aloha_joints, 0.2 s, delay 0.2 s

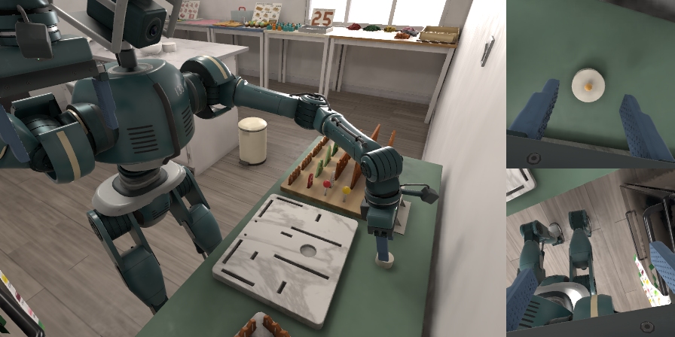R joints 157 56 -106 112 -39 112 -118, 269 -240 393, 0 0 -100, 0 -100 0, 110. L joints 80 24 -79 63 67 -82 47, 642 183 59, 26 4 -96, 17 -99 0, 60. Torso joints 364. Base. Camera 700 -355 573, -54 64 -55, 77 64 -1
[1.396, 0.426, -1.372, 1.094, 1.176, -1.426, 0.829, 0.55, 2.736, 0.969, -1.845, 1.960, -0.684, 1.958, -2.060, 1.00, 0.364, 0.000, 0.000, 0.000]

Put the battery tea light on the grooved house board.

[1.356, 0.389, -1.372, 0.999, 1.161, -1.370, 0.790, 0.55, 2.736, 0.969, -1.845, 1.960, -0.684, 1.958, -2.059, 1.00, 0.364, 0.000, 0.000, 0.000]
